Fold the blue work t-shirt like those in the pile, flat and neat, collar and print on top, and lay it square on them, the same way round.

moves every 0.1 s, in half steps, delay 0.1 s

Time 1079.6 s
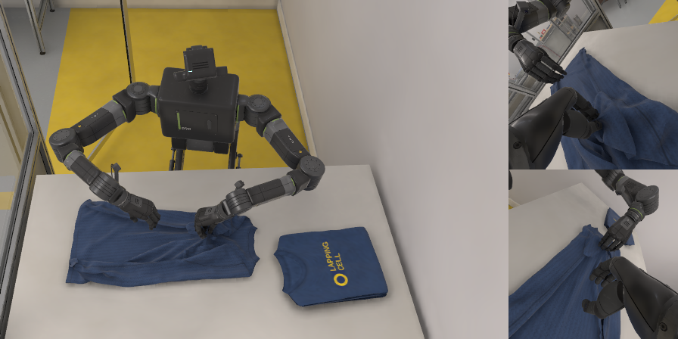C549 R436888520500600500600500502040t515519624i521575626m504575625r488575622l472577609e365858574 L490899520498600492598500479001t516464626i522449626m504448627r488453622l472451609e576861559

hold
hold
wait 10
R506500499t500503500i500496500m500497500r500496500l500496500
R512504497t500505500i500494500m500495500r500494500l500494500
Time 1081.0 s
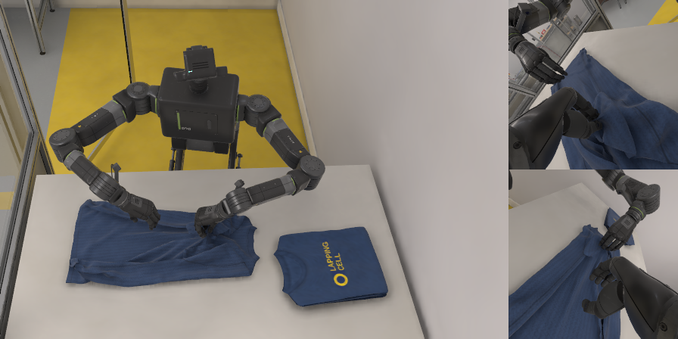C549 R436888520500600500600500502040t515520624i521575626m504575625r488575622l472577609e365858574 L490898520498600492598500479001t516464626i522449626m504448627r488453622l472451609e576861559

R521510495i500494500m500495500r500494500
R526514492t500505500i500496500m500495500r500496500l500496500
R533520489t500503499i500497499m500499500
R537524487t501511497i500493498m500497499
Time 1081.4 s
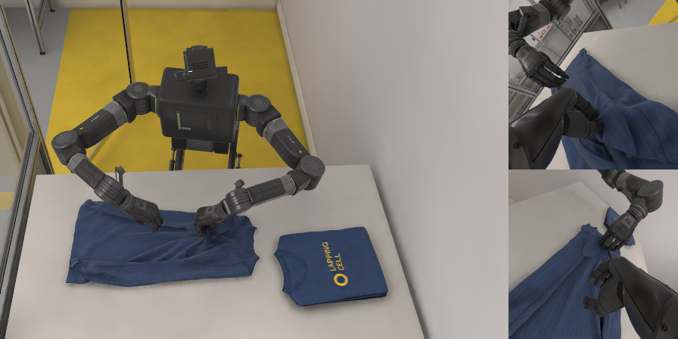C549 R440890518500600500600500502028t515525624i521568626m504568625r488568622l472570609e367859572 L490898520498600492598500479001t516464626i522449626m504448627r488453622l472451609e576861559

R538530488t500501500i500498500m500499500
R533532489t500505499i500497499m500498499
R529534491t499496502i500503501m500500501
R523534492
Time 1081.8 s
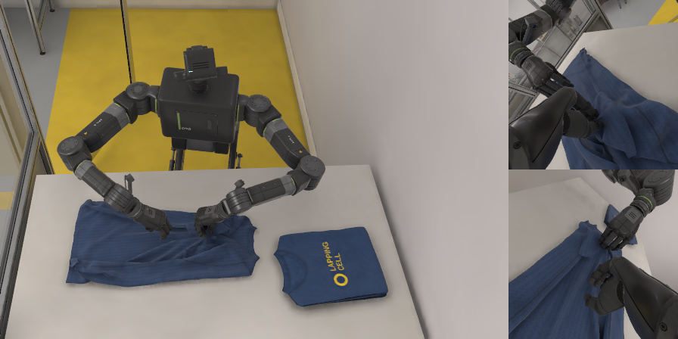C549 R447897515500600501600500502019t515531623i521563624m504567625r488567622l472569609e372862568 L490898520498600492598500479001t516464626i522449626m504448627r488453622l472451609e576861559

R522536494
R515536496t500499500
R512532497
R508526499e508508496
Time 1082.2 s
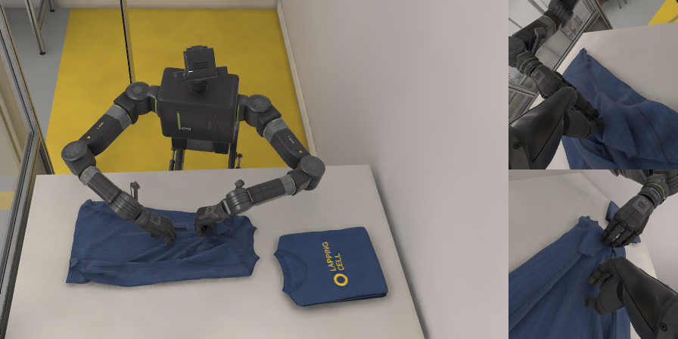C549 R451904514500600500600500502024t515527625i521566625m504567626r488567622l472569609e376865566 L490898520498600492598500479001t516464626i522449626m504448627r488453622l472451609e576861559

R506520499
R504512501
R502506501
hold
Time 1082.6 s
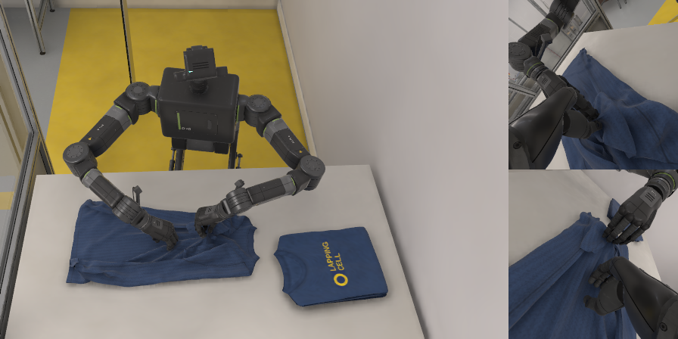C549 R452908513500600500600500502024t515527624i521566625m504567626r488567622l472569609e377867566 L490898520498600492598500479001t516464626i522449626m504448627r488453622l472451609e576861559

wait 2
R500500503
R500502503
R500504503
R499504502
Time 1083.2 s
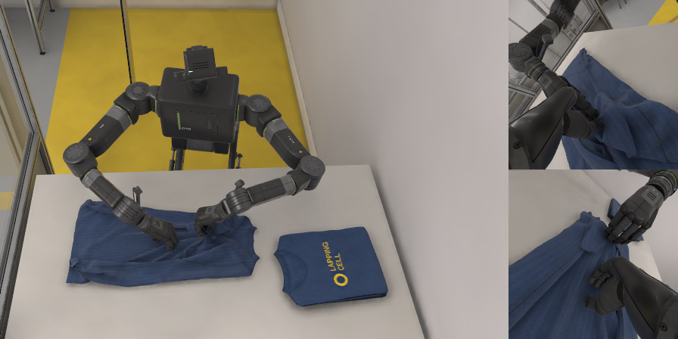C549 R452909513500600500600500502024t515527624i521566625m504567626r488567622l472569609e377867566 L490898520498600492598500479001t516464626i522449626m504448627r488453622l472451609e576861559

R499504502
R499504502
R500506503
R500506503
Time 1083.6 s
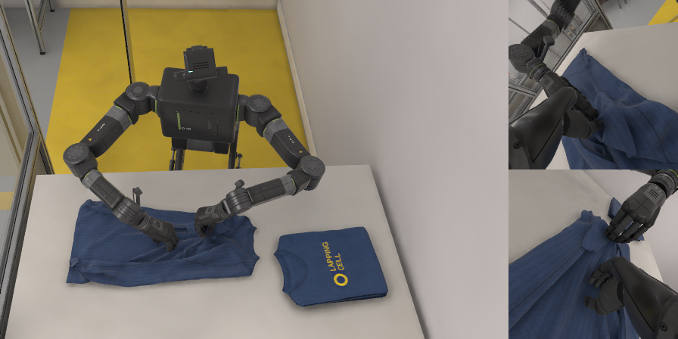C549 R452910513500600500600500502024t515527624i521566625m504567626r488567622l472569609e377868566 L490898520498600492598500479001t516464626i522449626m504448627r488453622l472451609e576861559

R500506503
R499504502
R499506502
Ri500501500
hold
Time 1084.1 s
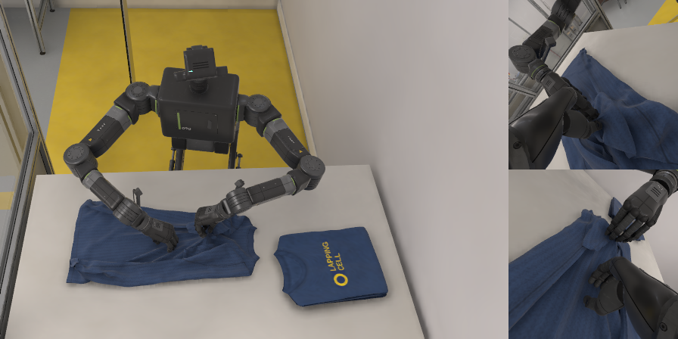C549 R452911513500600500600500502025t515527624i521566625m504567625r488567622l472569609e377869566 L490898520498600492598500479001t516464626i522449626m504448627r488453622l472451609e576861559

hold
Rm500500499
Lt503466485i497519491m500511494
Lt502473490i497515494m500509496
Lt501478492i498513495m501508496
Ri500501500m500500501 Lt501482494i500512496m501507497
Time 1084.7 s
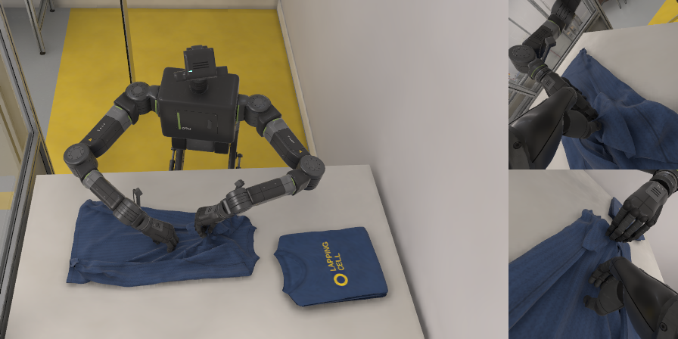C549 R452911513500600500600500502025t515527624i521566625m504567625r488567622l472569609e377869566 L490898520498600492598500479001t514464626i518448626m503448627r488453622l472451609e576861559

Lt502484495i502510496m501506497
Lt501486496i500509497
L502496501t501487497i500507498m500505498
Rt501499500 L506496502
